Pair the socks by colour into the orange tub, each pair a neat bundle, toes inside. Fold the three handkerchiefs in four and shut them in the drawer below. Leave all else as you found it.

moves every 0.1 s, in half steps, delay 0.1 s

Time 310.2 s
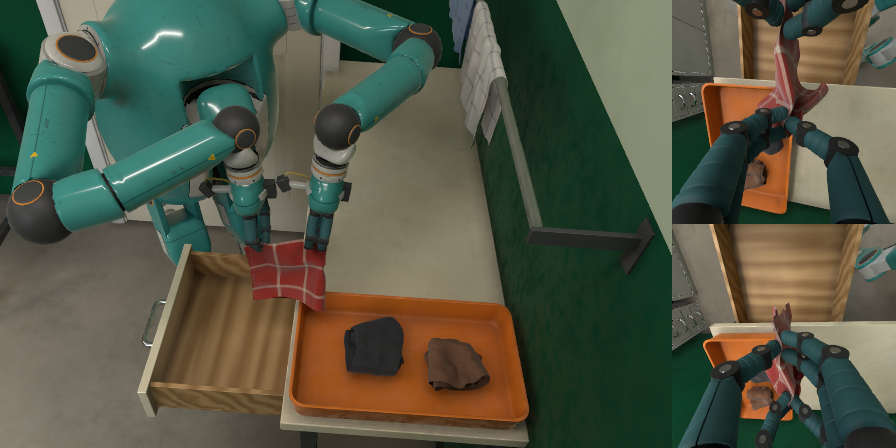C546 R472693423511599490506510599000t500489646i512504647m488504648e397649396 L497695423488598483506518598000t500510645i512497647m488496644e543639496

R444516469490500502500 L444516469491500500500
R446518470490500502500 L446520470488500501500
R451520473491500500500 L451522473488500501500
R454522475491500500500 L457524474488500501500
R462524478486500502500 L463528477486500502500
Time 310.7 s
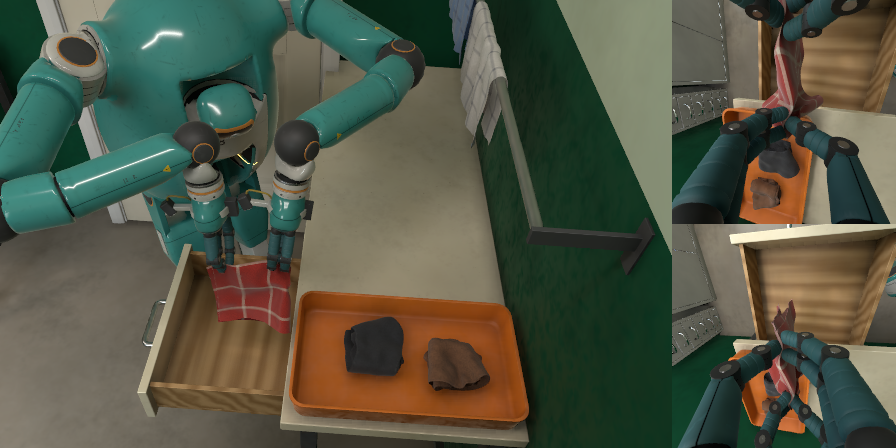C546 R457698414511598481506519598000t500489646i512504647m488504648e381648396 L482700415487596473506527596000t500510645i512497647m488496644e535643489

R467530481481502502500 L466534478481500502500
R470542480479502503500 L471544481477500502500e496528498
R471554481477500502500 L473554482475500501500
R474562485475500501500 L476564486475500501500
R479564489472500502500 L479568487472500502500
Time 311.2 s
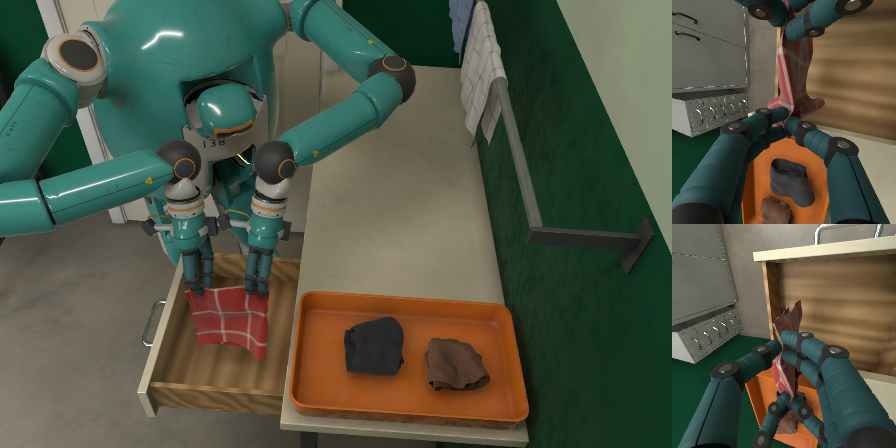C546 R448710408509592462506537593000t500489646i512504647m488504648e376654398 L473711408486589456505545589000t500510645i512497647m488497644e533653488

R488566496475500501500 L487570494474500503500
R496564498478500500500 L496566500477500502500
R500556500479500501500 L500560500479500501500
R499550502482500500500 L501552503482500500500
R499538502488500501500 L501540503487500500500
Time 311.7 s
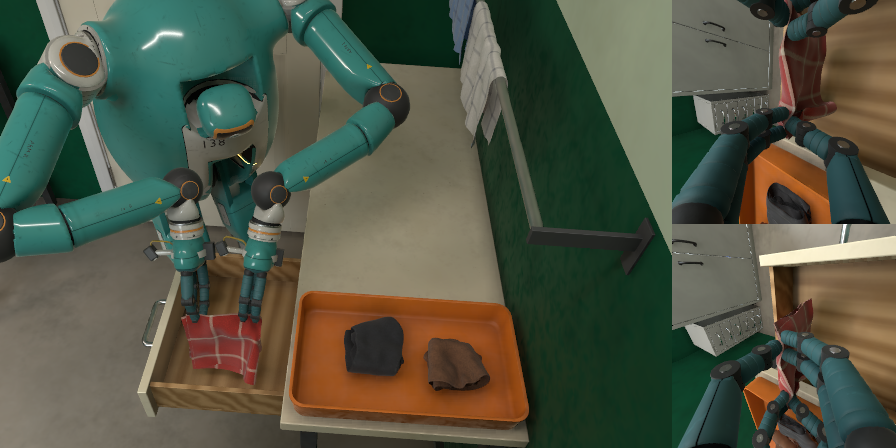C546 R446726407508582443505556582000t500490646i512504647m488504648e379668400 L471728407485577438505563577000t500510645i512497646m488497644e533669494

R501526503493500501500 L501528503490500502500
R499514502496500500500 L502516501
R500506500
hold
hold
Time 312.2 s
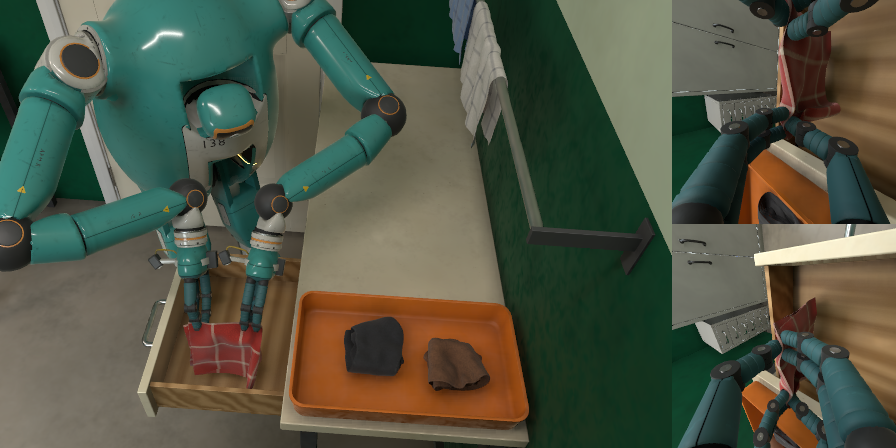C546 R446731407508579439505561579000t500490646i512504647m488504648e381671401 L471733407485573433504568573000t500510645i512497646m488497644e533674496

hold
hold
hold
hold
hold
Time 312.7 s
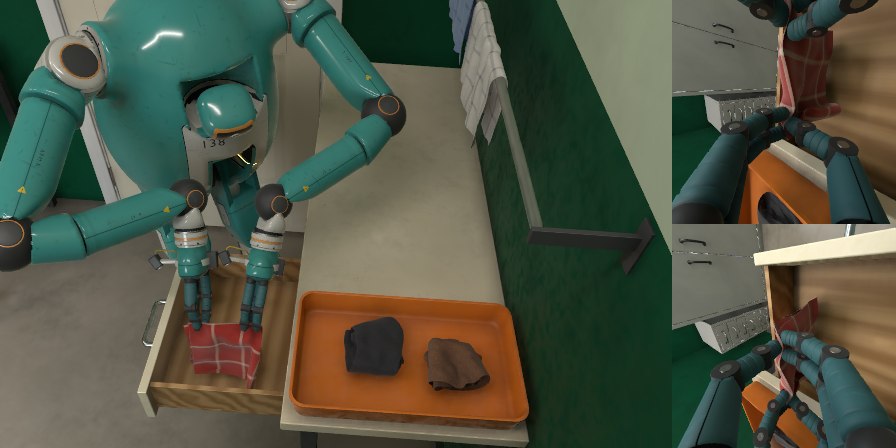C546 R446731407508579439504561579000t500490646i512504647m488504648e381671401 L471733407485573433504568573000t500510645i512497646m488497644e533674496

hold
hold
hold
hold
hold
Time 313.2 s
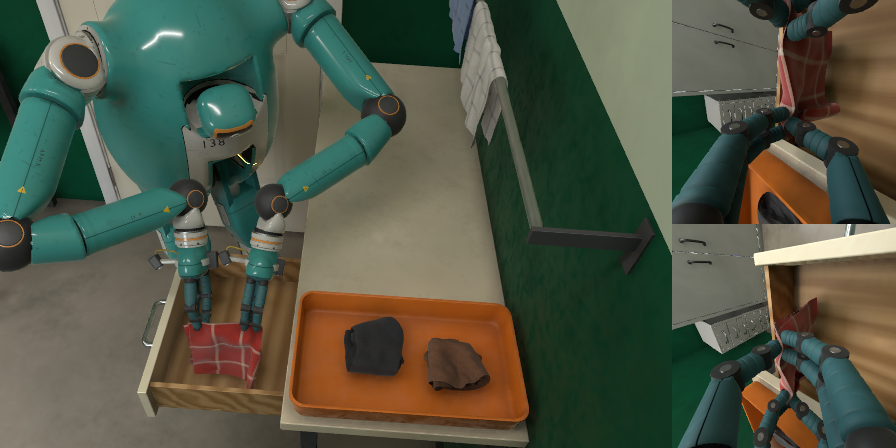C546 R446731407508579439504561579000t500490646i512504647m488504648e381671401 L471733407485573433504568573000t500510645i512497646m488497644e533674496

hold
hold
hold
hold
R502508492497502501500 L504508493
R505518487 L507518486498500499500
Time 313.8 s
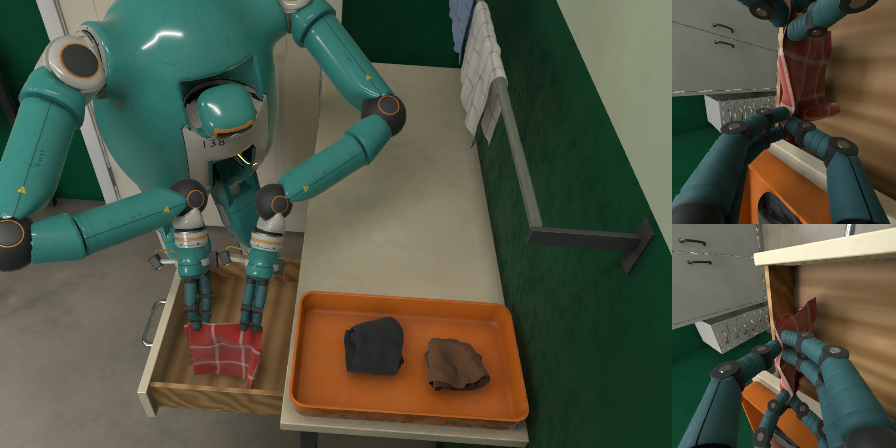C546 R446733406507578438505562579000t500490646i512504647m488504648e381671401 L471734406485573433504568573000t500510645i512497646m488497644e532674496

R507526486497500501500 L508526484496500500500e493510501
R508532488496500500500 L508532488496500500500
R506532501 L508532502496500500500
R503532517498500499500 L505532516
R502528528 L504528527
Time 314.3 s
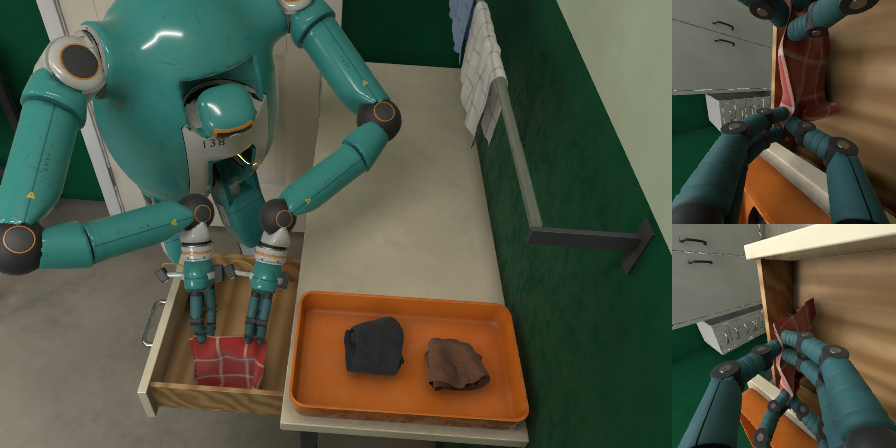C546 R448740405507577436505563577000t500490646i512504647m488504648e383676403 L473742406485571431504570571000t500510645i512497646m488497644e531679498

R500526536 L503526535
R499524538 L499524538
R497520537502500501500 L500522536503500499500
R495518536 L497520537
R493518537503500499500 L495518536
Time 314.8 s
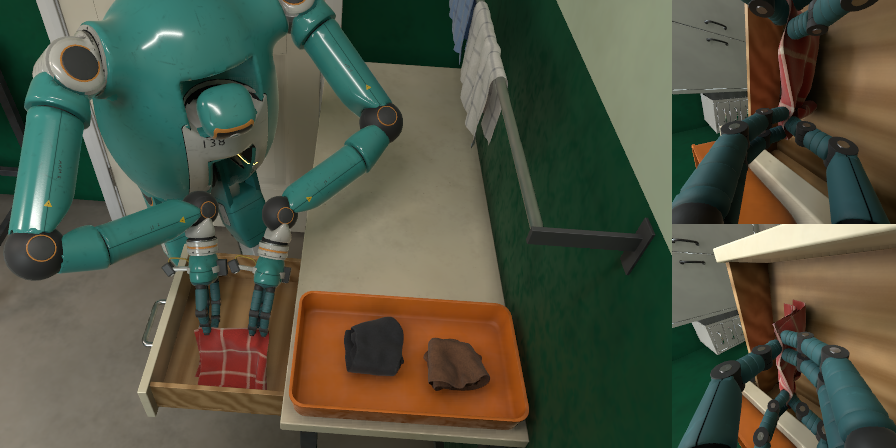C546 R447747416508577437504563578000t500490646i512504647m488504648e387684407 L472749417485572432504569572000t500510645i512497646m488497644e533685505

R490518538e508518511 L493520537504500500500
R491518536504500500500 L492518534
R490518533507500499500 L492520534507500499500e504504509
R489520535509500500500 L492520534509500500500e503502504
R489520535509500500500 L490520533509500500500e502504505
